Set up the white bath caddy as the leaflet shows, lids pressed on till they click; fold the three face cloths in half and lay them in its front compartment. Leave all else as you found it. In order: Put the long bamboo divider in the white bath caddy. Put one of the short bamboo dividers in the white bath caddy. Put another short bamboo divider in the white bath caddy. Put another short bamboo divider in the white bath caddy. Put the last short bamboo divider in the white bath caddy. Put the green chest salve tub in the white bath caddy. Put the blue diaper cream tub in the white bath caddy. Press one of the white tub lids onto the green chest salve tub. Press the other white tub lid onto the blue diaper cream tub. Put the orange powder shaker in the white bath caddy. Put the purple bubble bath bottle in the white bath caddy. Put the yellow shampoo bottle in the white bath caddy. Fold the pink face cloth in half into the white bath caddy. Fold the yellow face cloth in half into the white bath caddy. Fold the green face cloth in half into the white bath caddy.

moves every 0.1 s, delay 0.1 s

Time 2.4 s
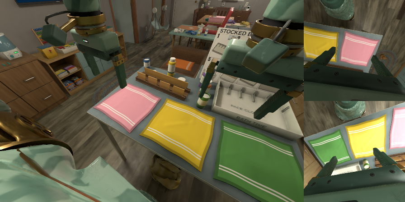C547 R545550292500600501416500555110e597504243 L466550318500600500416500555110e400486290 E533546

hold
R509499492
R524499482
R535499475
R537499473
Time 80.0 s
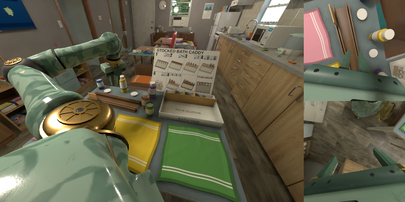C538 R599553198500600501453500588110e586517130 L442577385480597517567500575023e403535321 E562538

L460504503501491501500e491506486
L461504502501490501500e492508488
L463505502500490501500e493506489
L465505501500491501500e495504491
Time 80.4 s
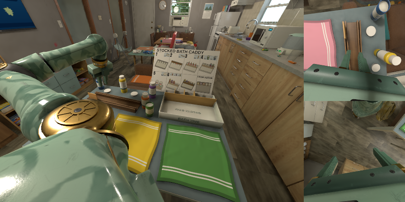C538 R599553198500600501453500588110e586517130 L424579386477596515555500584023e400538316 E562538

L467507500501490501500e495505491
L469513499501489502500e496507493
L470521499501488502500
L479529499501490502500
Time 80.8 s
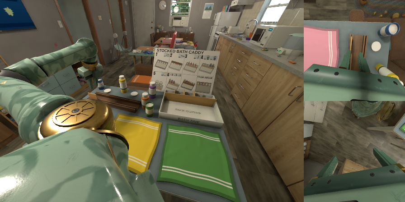C538 R599553198500600501453500588110e586517130 L410584386473596511541501591023e398541312 E562538

L490533499501493502500
L497529499e500515500
L500522499e500514499
L500512500501500500500
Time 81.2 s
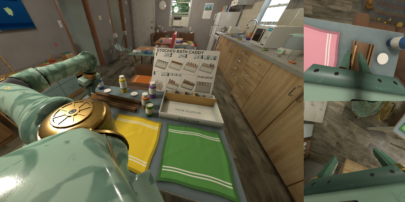C538 R599553198500600501453500588110e586517130 L405597385470595510533501595023e397547311 E562538

hold
hold
hold
L500499499500500500492
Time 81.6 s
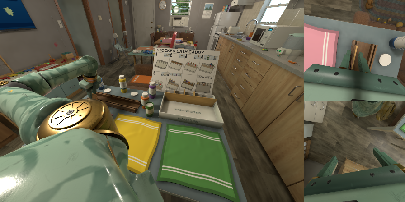C538 R599553198500600501453500588110e586517130 L405599385470595510533500595023e397547311 E562538

L500499498500500500477
hold
L499500500
hold
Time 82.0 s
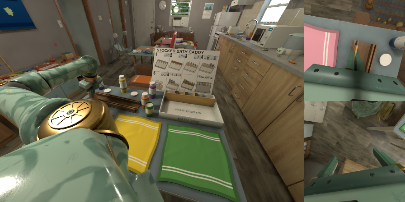C538 R599553198500600500453500588110e586517130 L405599385470595510533500595003e397547311 E562538

L500500500
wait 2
L500491500
L500481500
L502471500499503499500
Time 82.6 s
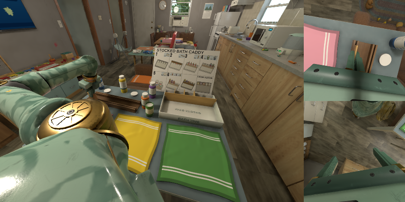C538 R599553198500600500453500588110e586517130 L405596385470595510533500595003e397545311 E562538

L506465500499507498500e501488502
L515464501499510497500e502488504
L523467501498512496500e504486507
L526476501498512497500e504488507
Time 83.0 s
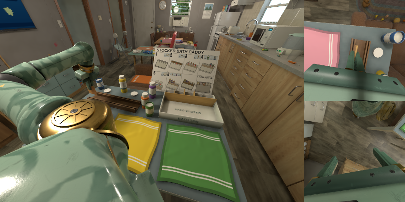C538 R599553198500600500453500588110e586517130 L409583385474596512541500591003e397540311 E562538

L528485500499511498500e504494508
L529491499499510499500
L531493498500509499500
L533494497500509499500
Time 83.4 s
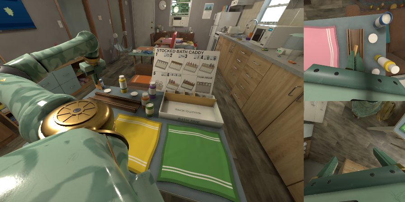C538 R599553198500600500453500588110e586517130 L421576386479597514556500583003e399537315 E562538

L535494496500509500500
L536495495500509500500e508497512
L538496495499509500500e509499514
L540496495499510500500
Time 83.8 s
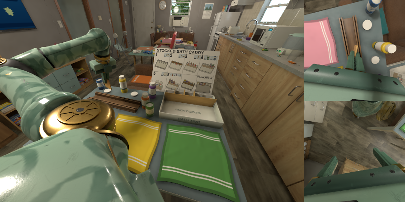C538 R599553198500600500453500588110e586517130 L438573384482597517568500573003e403534321 E562538

L541496494500510499500
L541496494500509499500
L542496494500509500500
L543497494500509500500e519501522
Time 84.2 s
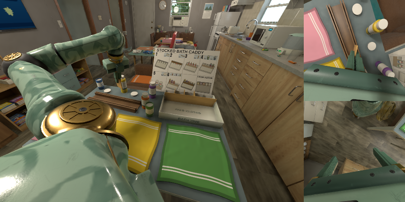C538 R599553198500600500453500588110e586517130 L457571381484597519578500562003e410531329 E562538

L542498494500509499500e521505523
L543498494500509499500e523505523
L543498494500509500500e526506524
L543498495500509500500
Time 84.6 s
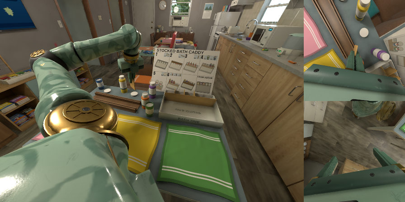C538 R599553198500600500453500588110e586517130 L476570379487597521586500551003e420534340 E562538

L542498496500509500500
L542499496500510500500
L541499496500510499500
L540499497501509499500
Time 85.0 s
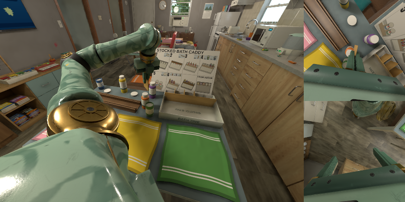C538 R599553198500600500453500588110e586517130 L495570377490597522593501538003e435539349 E562538

L540499498501508500500
L540500499501508500500e539513513
L541500500502508500500e538505510
L542499500502508499500e536502507
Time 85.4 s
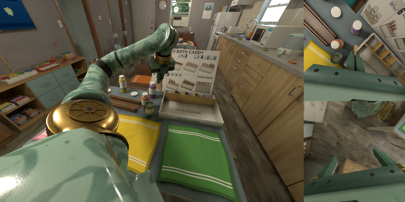C538 R599553198500600500453500588110e586517130 L513570376493597524597500526003e452545355 E562538

L542500500502508499500e536500505
L542501500502508500500e534498503
L542502501501509500500e535497502
L542502502501508499500e534497500
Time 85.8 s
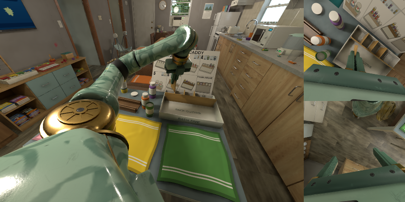C538 R599553198500600500453500588110e586517130 L532571377496596527599501514003e469544357 E562538

L541502503502508499500e534499498
L540501504502508499500e535505495
L540503504502508499500e536508493
L539504505502509499500
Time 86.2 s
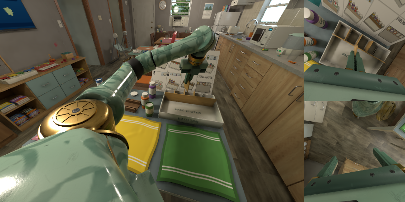C538 R599553198500600500453500588110e586517130 L548572378499596528600500503003e481544356 E562538

L537505505502509499500
L536505506502508499500
L534506506502508499500
L531510507502509499500
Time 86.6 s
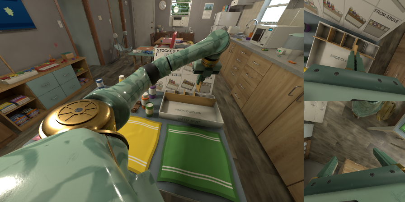C538 R599553198500600500453500588110e586517130 L567574380503596529599501489003e501548350 E562538

L527515508502509499500
L520517507502507499500
L513516506502506499500
L506510504
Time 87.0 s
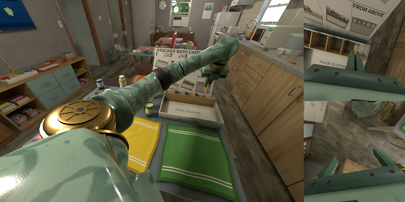C538 R599553198500600500453500588110e586517130 L578581383506595530597501477003e509551345 E562538

hold
L499500501
hold
hold
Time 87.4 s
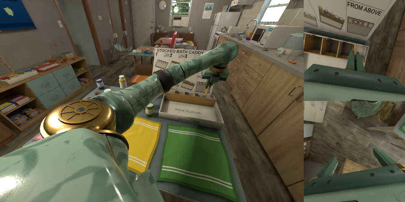C538 R599553198500600501453500588110e586517130 L579583383508595531597500475003e509552345 E562538

L500501501
L500503501
L500504500
L499504500
L499503500
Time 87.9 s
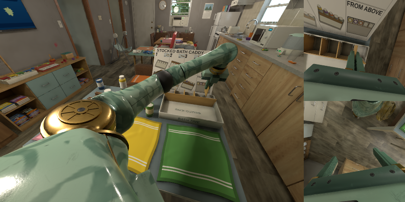C538 R599553198500600500453500588110e586517130 L579584384508595531597500475003e509553345 E562538

L499503500
L500504500
L500504500
L499504500
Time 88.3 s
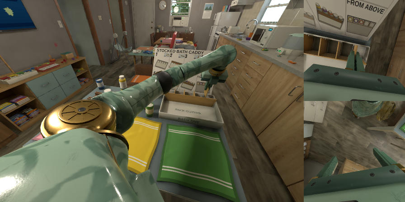C538 R599553198500600500453500588110e586517130 L579586384508595531597500475003e508554345 E562538

L499504500
L499504500
L500504499
hold
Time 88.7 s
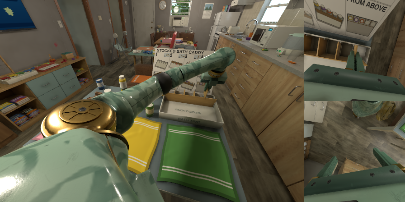C538 R599553198500600500453500588110e586517130 L579588384508595531597500475003e508555345 E562538

hold
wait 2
L499500500
L499501500
L499502499
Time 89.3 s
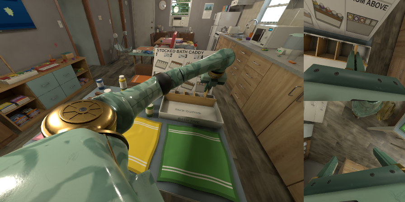C538 R599553198500600500453500588110e586517130 L579589384508595531597500475003e508555345 E562538

L499502499
L500502500
hold
L499501500
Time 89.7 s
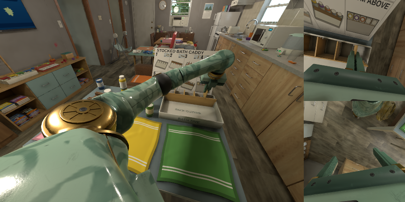C538 R599553198500600500453500588110e586517130 L579590384508595531597500475003e508556345 E562538

L499502500
L499503500
L500503499
L500502499
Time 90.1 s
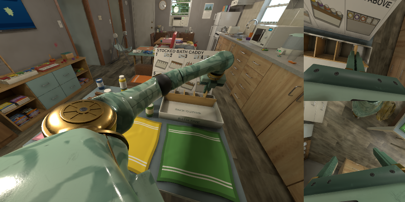C538 R599553198500600500453500588110e586517130 L579591384508595531597500475003e508556345 E562538

L500502500
L499503500
L499503500
L499503500
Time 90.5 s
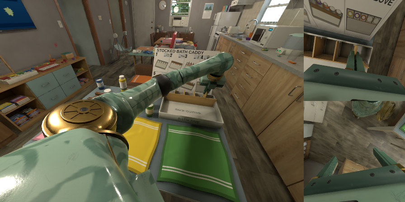C538 R599553198500600500453500588110e586517130 L579593384508595531597500475003e507557345 E562538

L500503500
L500503500
L499503499
L499503499
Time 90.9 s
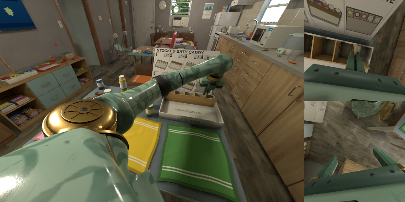C538 R599553198500600500453500588110e586517130 L579594384508595531597500475003e507558345 E562538

L499503500
L500503500
L500503500
hold
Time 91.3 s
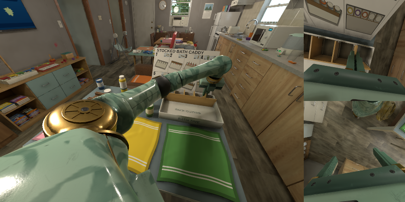C538 R599553198500600500453500588110e586517130 L579596384508595531597500475003e507559345 E562538

L499502500
L499502500
L499502500
L499502500
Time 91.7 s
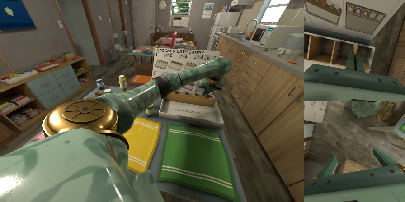C538 R599553198500600500453500588110e586517130 L579597384508595531597500475003e507559345 E562538

L500502500
L500502500
L499501499
L499501499
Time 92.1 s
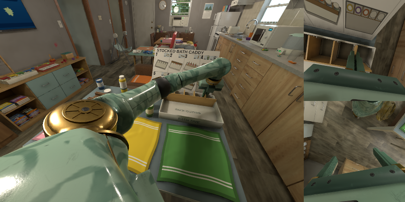C538 R599553198500600500453500588110e586517130 L579598384508595531597500475003e507560345 E562538

L499501500
L500501500
L500502500
hold
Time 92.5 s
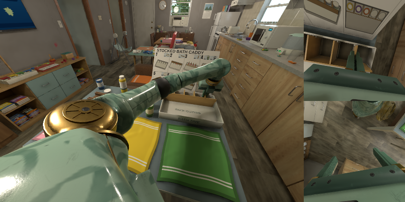C538 R599553198500600500453500588110e586517130 L579599384508595531597500475003e507560345 E562538

L499501500
L499501500
L499501499
L499501499
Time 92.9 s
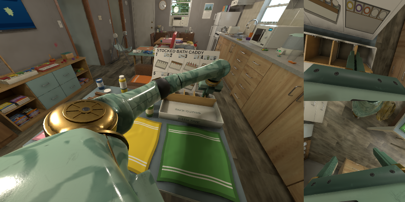C538 R599553198500600500453500588110e586517130 L579600384508595531597500475003e507560345 E562538

L499501500
L500501500
L500501500
hold
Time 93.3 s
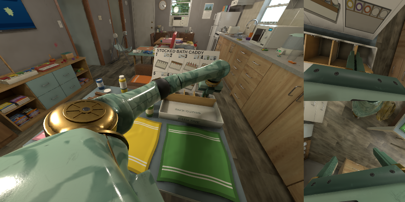C538 R599553198500600501453500588110e586517130 L579600384508595531597500475003e507561345 E562538

hold
L499501500500500500517
hold
hold
hold
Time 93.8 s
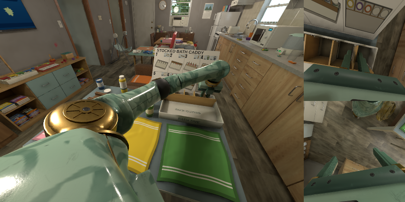C538 R599553198500600500453500588110e586517130 L579601384508595531597500475020e507561345 E562538

hold
hold
L500493499
L500485499500500500504
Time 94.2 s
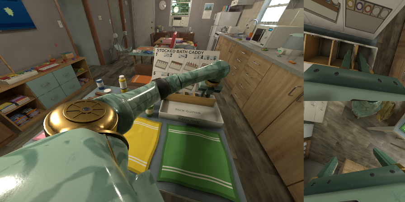C538 R599553198500600500453500588110e586517130 L579600384508595531597500475020e507560345 E562538

L499477497
L497473496499501500505
L493470495499502500500
L490472494500502500503
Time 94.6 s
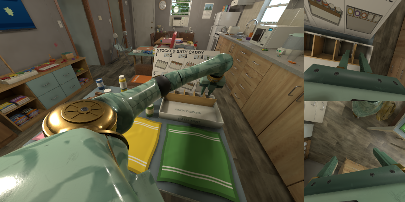C538 R599553198500600500453500588110e586517130 L578590382508595530597500474029e506556346 E562538

L487479494500503500500
L484487493499503501503
L480491492499503501500
L477492492499502501504
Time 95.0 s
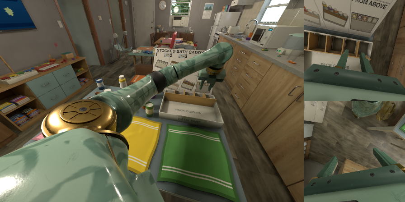C538 R599553198500600500453500588110e586517130 L572582379509595530595500470035e499554350 E562538

L474494492499502501500
L471495491498503501500
L469495491
L467495491499502501506
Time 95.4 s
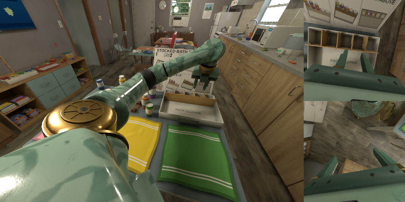C538 R599553198500600501453500588110e586517130 L561579376510595528594500466039e486553354 E562538

L467497490499503501500
L466498490498503501503
L466498490498502501500
L467498490499502501500
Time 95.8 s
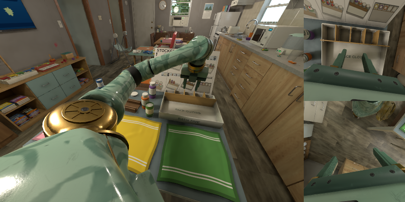C538 R599553198500600501453500588110e586517130 L547577372511596527593500463048e471551357 E562538

L469499490499502501500
L469500490498502501505
L469501489498502500500
L469501489499502500500
